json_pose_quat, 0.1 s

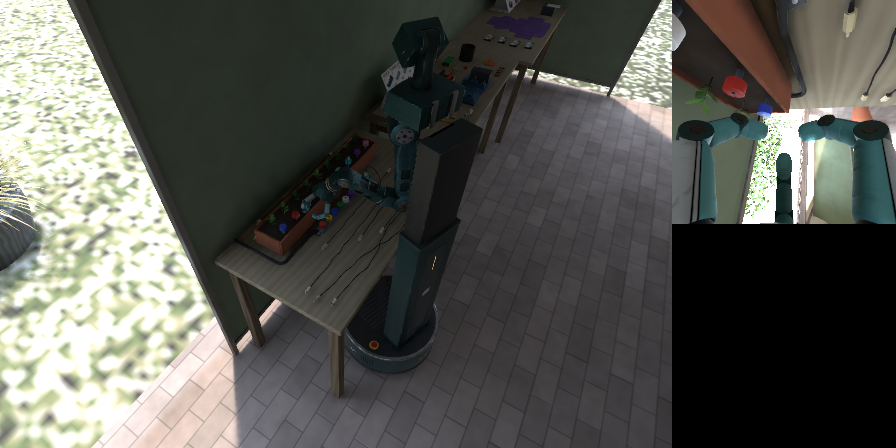R 291 287 993, 11 70 -71, -88 39 25, 38, tips 0 -29 135, 23 13 135, -23 13 135. Base. Camera -680 911 2154, 53 -43 -73, -63 -77 -1
{"arm": {"position": [0.291, 0.287, 0.993], "rotation": [0.241, -0.464, 0.799, 0.297], "gripper": 0.038, "thumb": [0.000, -0.029, 0.135], "index": [0.023, 0.013, 0.135], "middle": [-0.023, 0.013, 0.135]}, "base": [0.000, 0.000, 0.000]}

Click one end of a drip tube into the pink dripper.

{"arm": {"position": [0.266, 0.289, 0.976], "rotation": [0.209, -0.568, 0.757, 0.246], "gripper": 0.039, "thumb": [0.000, -0.028, 0.135], "index": [0.024, 0.014, 0.136], "middle": [-0.023, 0.014, 0.136]}}
